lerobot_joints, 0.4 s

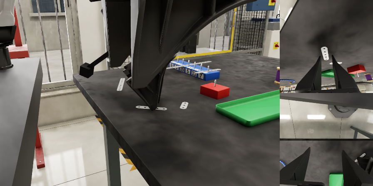R joints 13 -1 110 71 89 12, 279 -238 136, 0 2 -100, 0 100 2, 75. L joints 50 33 99 16 99 13, 384 -58 14, 46 -31 -83, 56 83 0, 25. Camera 216 -453 186, 32 89 -34, 94 -34 -2
{"right_j1.pos": 12.6, "right_j2.pos": -0.5, "right_j3.pos": 109.6, "right_j4.pos": 70.6, "right_j5.pos": 89.0, "right_j6.pos": 12.3, "right_grip.pos": 100, "left_j1.pos": 49.8, "left_j2.pos": 33.3, "left_j3.pos": 98.5, "left_j4.pos": 15.5, "left_j5.pos": 98.7, "left_j6.pos": 12.9, "left_grip.pos": 34}

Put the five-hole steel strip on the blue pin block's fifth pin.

{"right_j1.pos": 12.6, "right_j2.pos": -0.5, "right_j3.pos": 109.6, "right_j4.pos": 70.6, "right_j5.pos": 89.0, "right_j6.pos": 12.3, "right_grip.pos": 100, "left_j1.pos": 49.8, "left_j2.pos": 33.3, "left_j3.pos": 98.5, "left_j4.pos": 15.4, "left_j5.pos": 98.5, "left_j6.pos": 13.0, "left_grip.pos": 13}
